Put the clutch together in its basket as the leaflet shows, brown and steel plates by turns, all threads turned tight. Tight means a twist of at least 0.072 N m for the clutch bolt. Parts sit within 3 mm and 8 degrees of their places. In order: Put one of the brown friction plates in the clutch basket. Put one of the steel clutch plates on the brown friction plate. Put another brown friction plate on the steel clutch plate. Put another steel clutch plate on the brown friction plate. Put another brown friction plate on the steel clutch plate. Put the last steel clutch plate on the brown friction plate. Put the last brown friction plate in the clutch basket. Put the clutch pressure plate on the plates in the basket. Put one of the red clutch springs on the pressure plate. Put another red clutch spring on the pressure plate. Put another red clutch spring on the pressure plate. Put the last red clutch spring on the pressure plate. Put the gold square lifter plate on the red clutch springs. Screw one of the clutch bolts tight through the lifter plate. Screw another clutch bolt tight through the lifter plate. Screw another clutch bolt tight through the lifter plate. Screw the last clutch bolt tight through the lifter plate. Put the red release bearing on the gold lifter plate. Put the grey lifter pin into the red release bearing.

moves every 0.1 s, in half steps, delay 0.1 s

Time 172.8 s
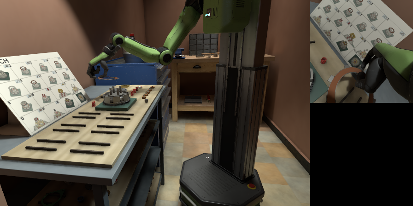C518 R424551494493600499403493475005t518532607i519560608m506544566r490541559e510529539

B496500566
R502498499 B496500571
B495500575
B495500577
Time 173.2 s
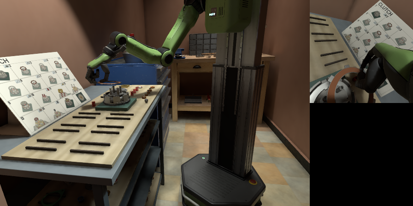C518 R434551460493600497410492456005t518532607i519560608m506544566r490541559e510529523

B495500576
B496500573
B496500568
B496500562
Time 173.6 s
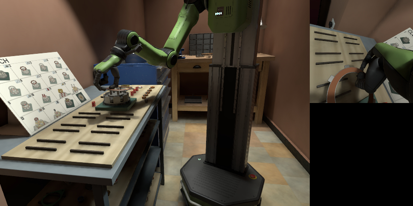C518 R453550427494600496423493437005t518532607i519560608m506544566r490541559e513529504

B496500553
B497500542
B498500530
R498500501 B499500518
